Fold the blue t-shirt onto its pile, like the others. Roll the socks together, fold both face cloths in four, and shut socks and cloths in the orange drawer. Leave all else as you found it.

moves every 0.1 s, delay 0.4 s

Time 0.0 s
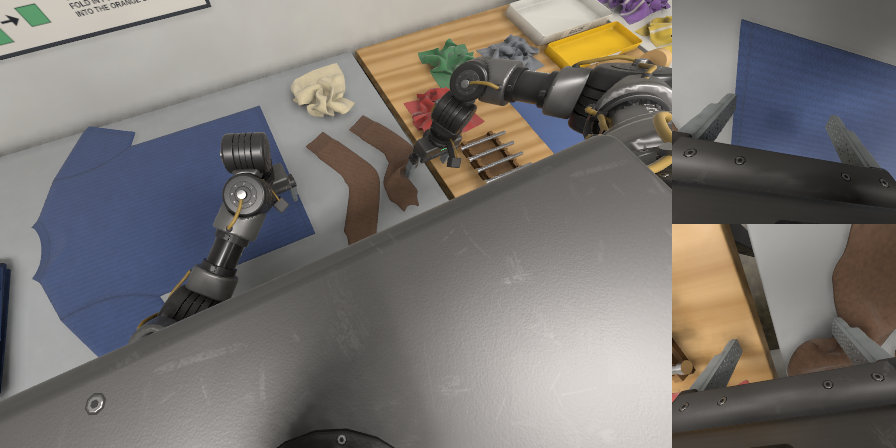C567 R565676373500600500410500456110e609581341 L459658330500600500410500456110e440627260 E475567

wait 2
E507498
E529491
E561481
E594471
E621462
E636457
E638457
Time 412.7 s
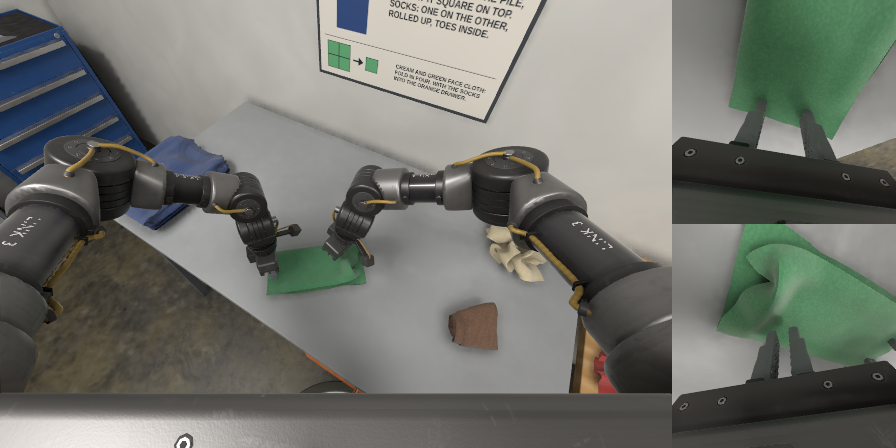C554 R499673352481597516434500424014e566579329 L455680341500600500527500404042e409573325 E500554

hold
hold
hold
hold
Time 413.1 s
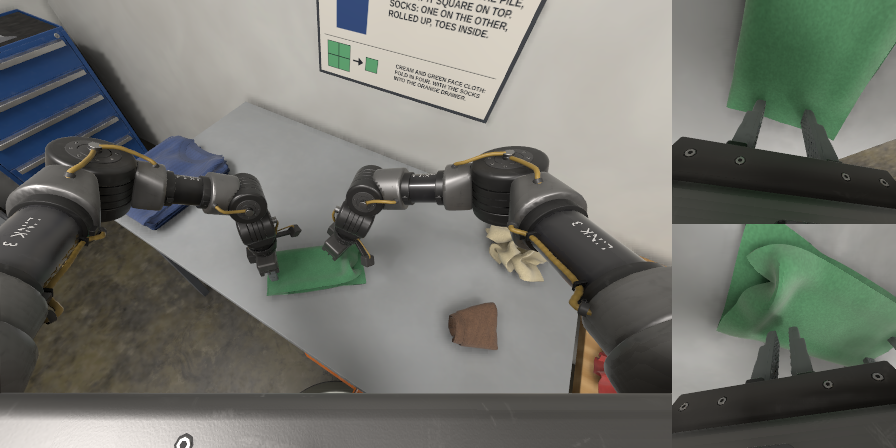C554 R499673352481597516434500424014e566579329 L455680341500600500527500404044e409573325 E500554

R501506498
R503511496 L500501500500500500503
R505511496
R506508495
R508506492
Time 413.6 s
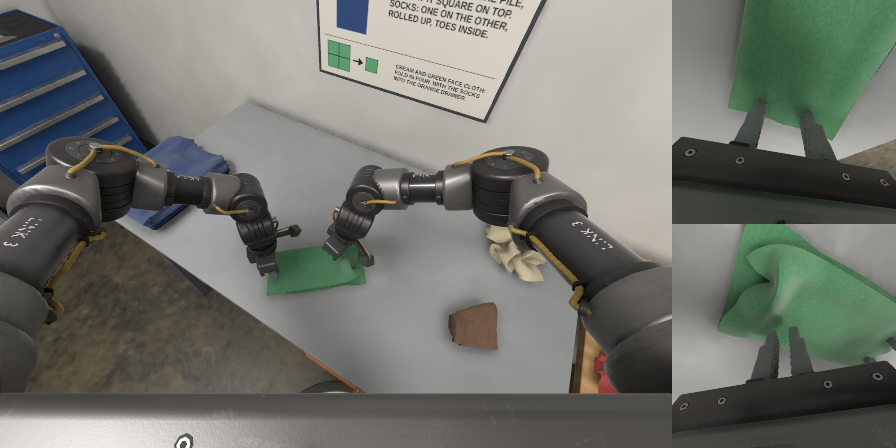C554 R499673352481597516434500424014e566579329 L455680341500600500527500404042e409574325 E500554

R511504491 L500502500500500500497
R512502491e512499500 L500501500
R513501490 L500501500500500500490
R512501489
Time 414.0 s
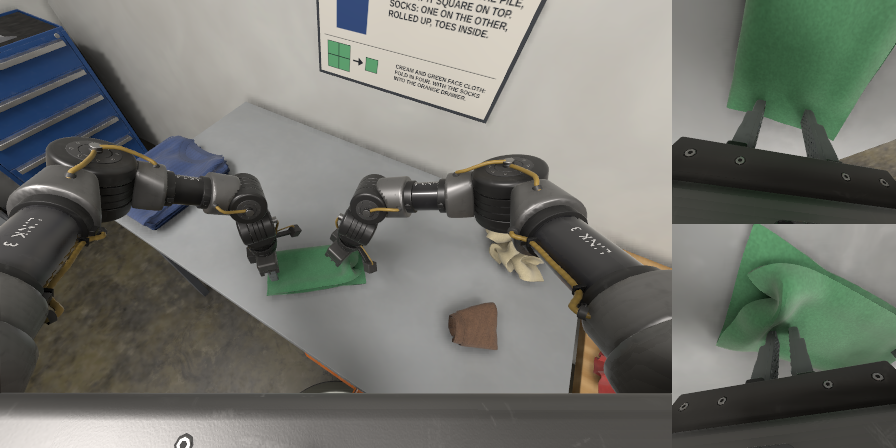C554 R501678350481597516435500424014e568582328 L455680341500600500527500404044e409574325 E500554

R511501489 L499501499500500500509
R510501490
R510501491 L499502500
R510501490
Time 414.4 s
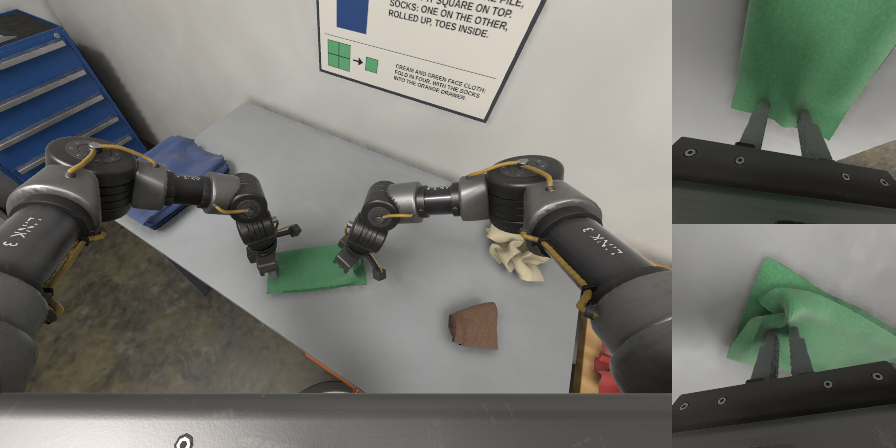C554 R507678346481597516434500424014e573582328 L455680341500600500527500404035e409573325 E500554

R510500490500501499500 L499501500
R511501491
R511501491 L499502500
R511501491
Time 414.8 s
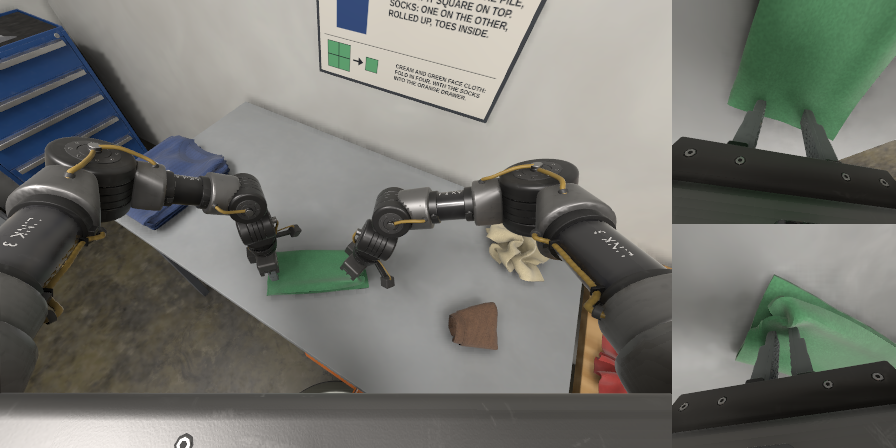C554 R511679341481597516434500425014e579583327 L455680341500600500527500404044e409574325 E500554

R511501491
R509501491
R509501490
R511499489e510497498
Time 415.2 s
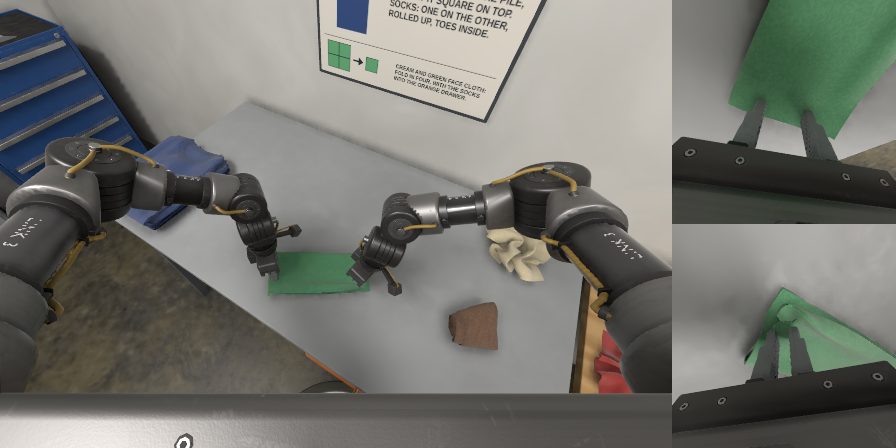C554 R514679338482597516434500425014e583583326 L455680341501600500527500404044e409574325 E500554

R512498489
R512495490
R510493491500499500508
R509488495
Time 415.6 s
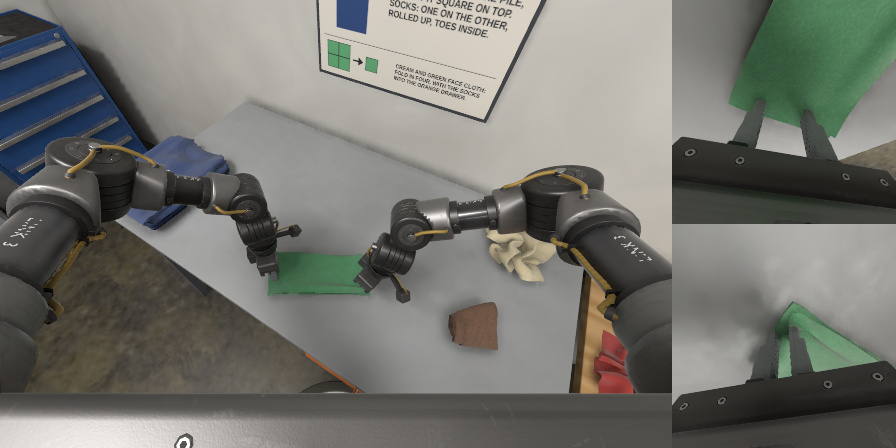C554 R519679334482597516434500425014e587584324 L455680341500600500527500404044e409574325 E500554

R508483498500500500516
R507477502
R506474503
R504483502
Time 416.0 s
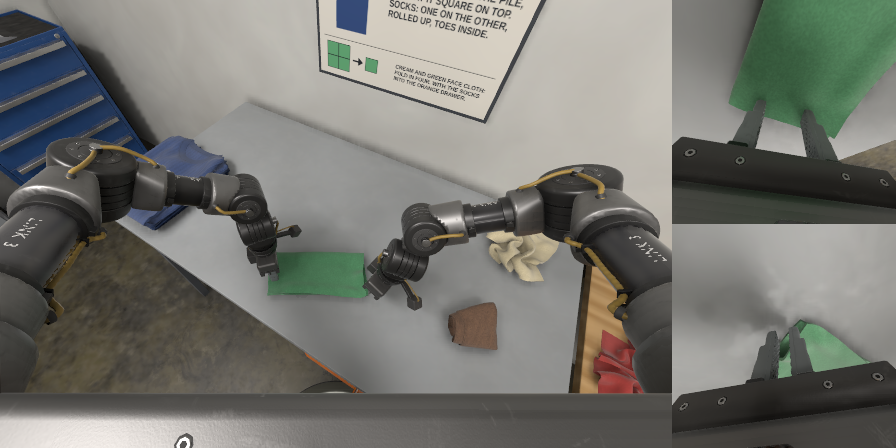C554 R524676329482597516434500425014e593582324 L455680341500600500527500404044e409574325 E500554

R501495501
hold
hold
hold
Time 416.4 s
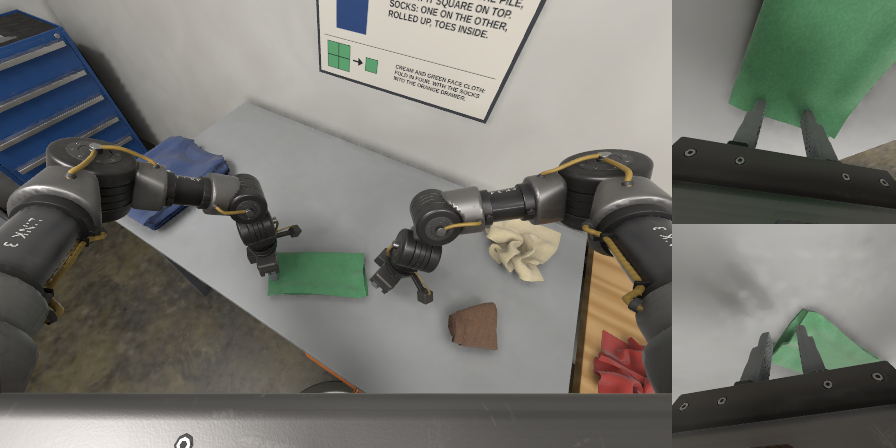C554 R527667329482597517434500425030e597576324 L455680341500600500527500404044e409574325 E500554

hold
R508494500499497499503e507490501 L499496500
R517489501498493499504e513483499 L499490500
R520488501498492498500e518485497 L499488500
R521490501498492498503e517489495 L501488500500499500500
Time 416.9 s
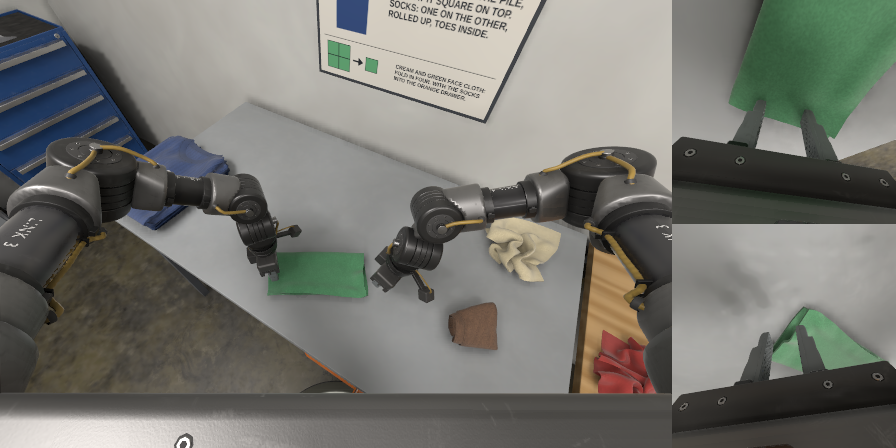C554 R528666330482597516434500425030e597575325 L455680341500600500527500404044e409574325 E500554

R521491502498492498500e517488495 L503489500501493501500
R521493502498492498500e515488495 L505490499501488501500
R520494503499492498500 L509491499501486501500
R520494503499492498500 L513491499501485501500
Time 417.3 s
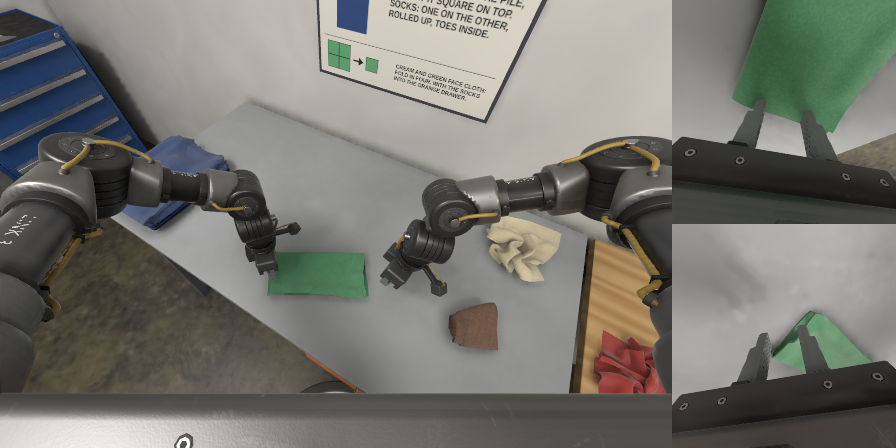C554 R533662330483598513440500420034e602570324 L455677341500600500527500404044e408571325 E500554

R521494503499493498503 L517491498502484501500
R522494503499493498500 L521491498502484501500
R521495503499493498500 L523492498501485501500
R521496504499492498500 L524493498501485501500
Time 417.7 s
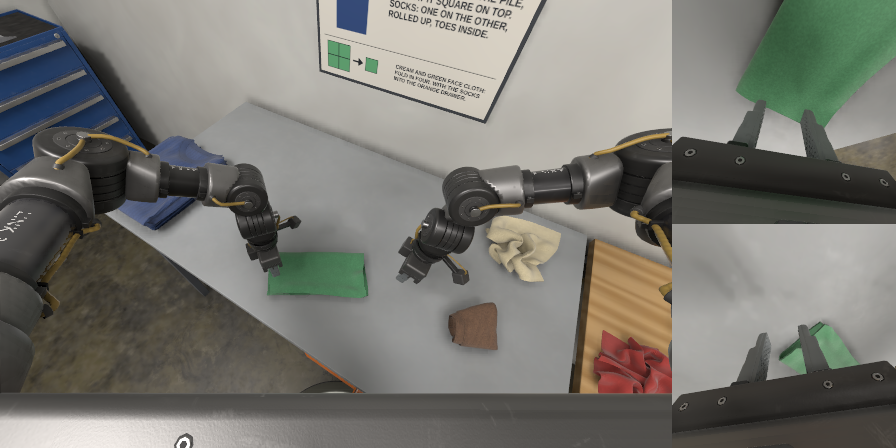C554 R542659331484598509451500413035e609565322 L457673341499600501541501409044e409570326 E500554

R521496504499492498500 L525495498501485501500
R520496504499493497500 L527495498501485501500
R520497504499493497503 L526496498501485501500e530497504
R521498504499492498500 L526498498502485501500e532493504
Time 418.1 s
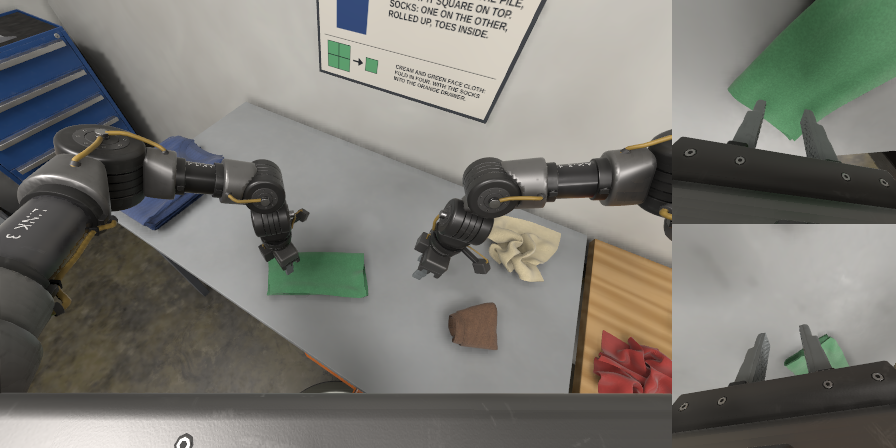C554 R552657332486599506461500408038e615561319 L466669340497600503562504422044e416570328 E500554

R521498503499493498500 L525499498501485502500e532496502
R521498504500493497500e507491496 L526500498501485502500e533497500
R520498504500493497500 L526501499501484501500e533497499
R520498504500494497500 L527501500501484501500e534500497
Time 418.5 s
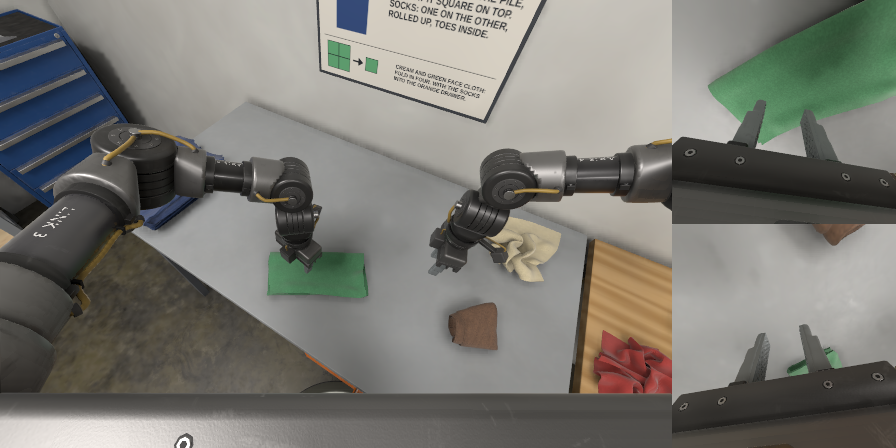C554 R561655335489599503472500404041e620558316 L477667339495600503578506438044e428570329 E500554

R520499504500494497500 L529502499500484502500
R520499505500493497500 L531503499500484502500
R521499505499493497500 L532505499501485501500
R521499505499493497500 L532506499501485501500
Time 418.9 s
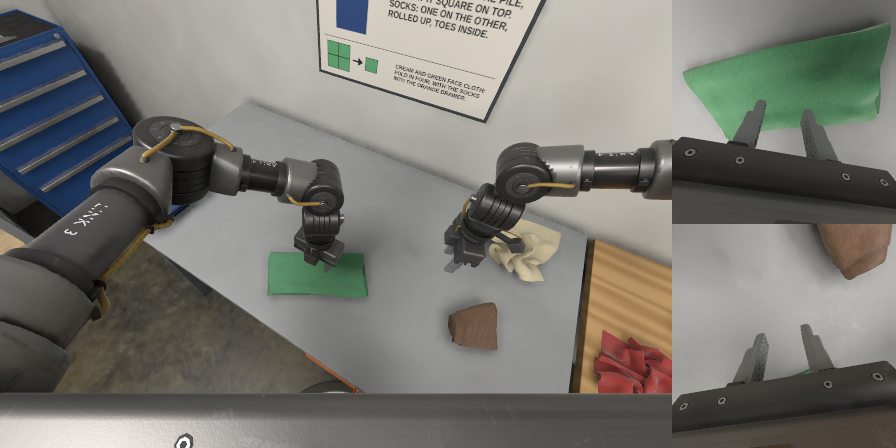C554 R569654336492600501482500402041e623555314 L487667339492600503589509456044e442568330 E500554

R520499504500493497500 L534506499501484501500
R518499504500494498500 L532506499501485502500
R511499502 L520504499501491501500
R504500501500499499500
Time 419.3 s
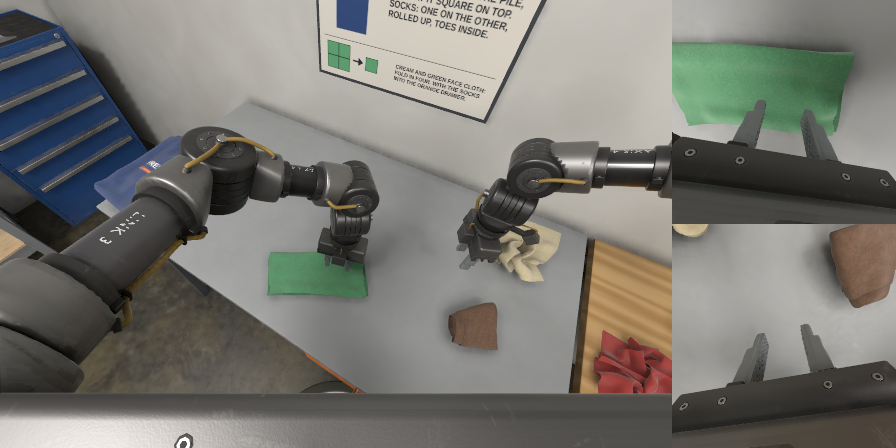C554 R578654338496600500492500400041e626553312 L500668339489599501597511479044e458571327 E500554

hold
hold
hold
L501499500
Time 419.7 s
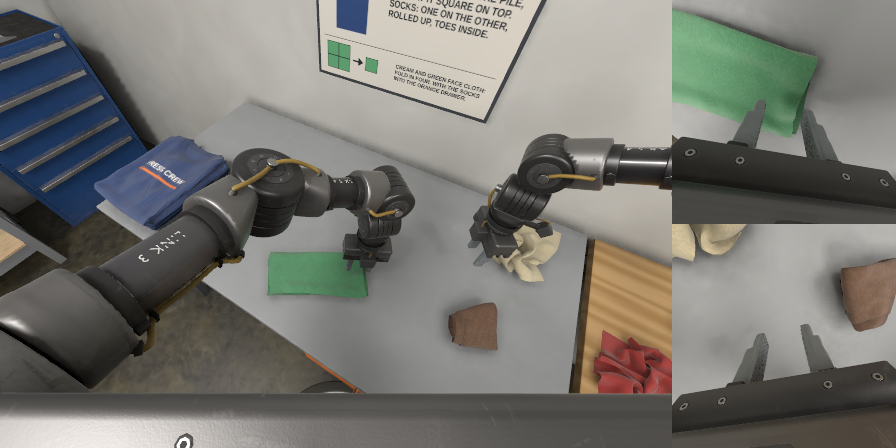C554 R586654340499600499501499400041e628552310 L514671339486599499599514502044e473575320 E500554

R502500499 L502499500
hold
L500500500
hold
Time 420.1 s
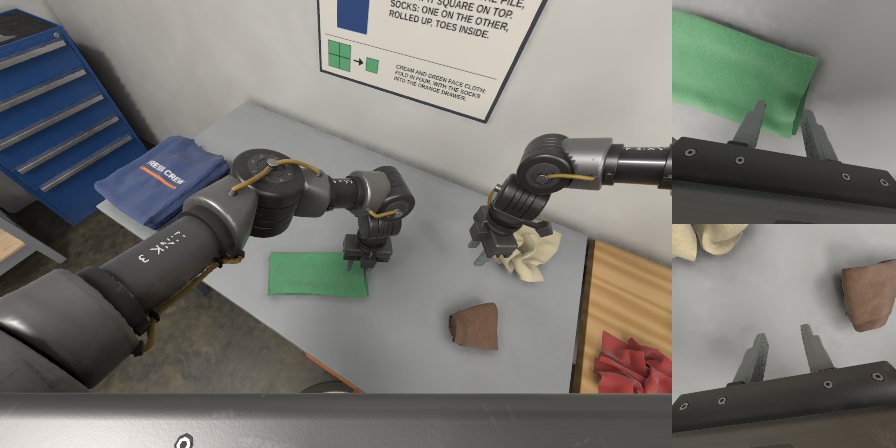C554 R586654340501600499501499400041e629552310 L515671339487599500599513502044e474575320 E500554

hold
hold
L499500500 B500500499
R501500499 L497500500500499500500 B500500496
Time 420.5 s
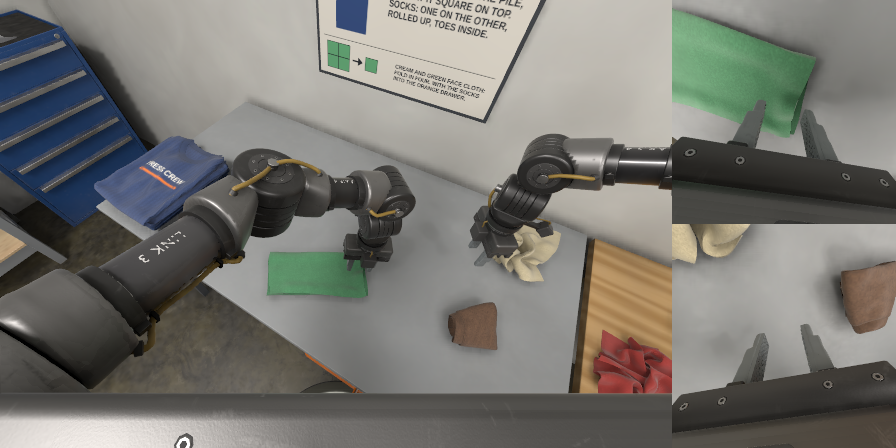C554 R586654340500600499501499400041e628552310 L515671339487599500599513502044e474575320 E500554

R503500498500501500500 L496500500 B500500492
R505499496 L496500501500499500500 B500500489
R507499494500501500500 L495499501500499500500 B500500485
R507500494500502500500 L492499500500498500500 B500500482
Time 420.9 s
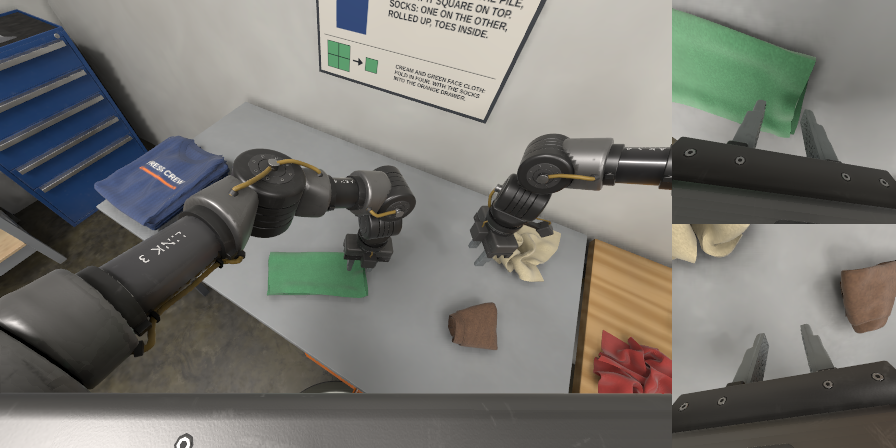C554 R586654340500600499501499400041e628552310 L514671339487599500599513502044e473575320 E500554

R506500495 L490500500500497500500 B500500481
R504500497500501500500 L487500501500497500500 B500500480
R502500498 L485500501500497500500 B500500479
R501500498 L484500501500496500500 B500500478
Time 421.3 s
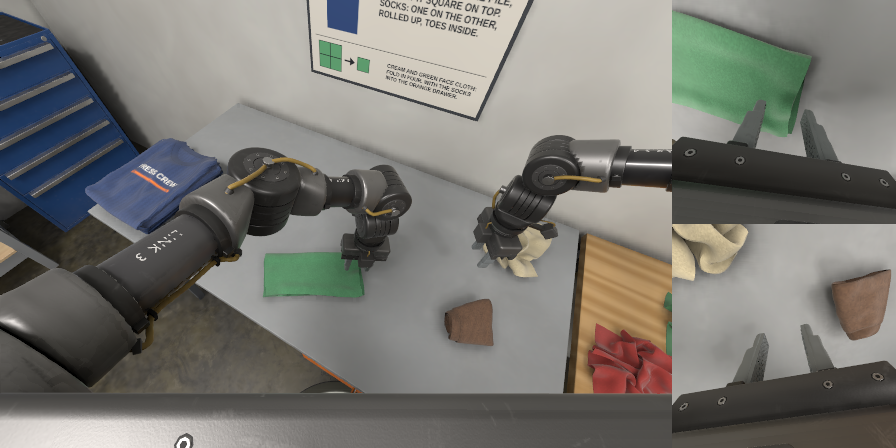C554 R588653339500600499500499400041e631552308 L513671339487599500599513503044e472575321 E500554

L484500501500496500500 B500500480
R500500500 L484500500499496500500 B500500482
R498500502 L484500500499496500500 B500500484
R495499503 L486500500500497500500 B500500487
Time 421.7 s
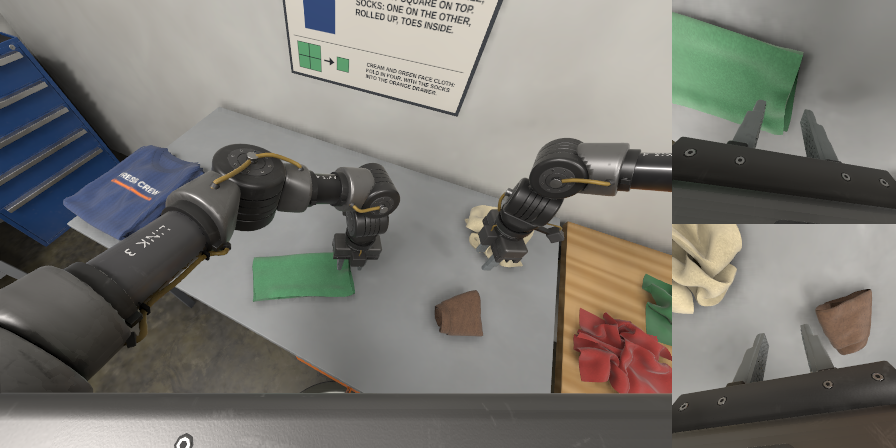C554 R591654337500600500498500400041e632552307 L507671339487599499599513508044e465575323 E500554

R494499504500499500500 L488500500500497500500 B500500491
R494500505500498500500 L489500500 B500500495
R493500505500498500500 L491500500500498500500
R493500504 L493500500
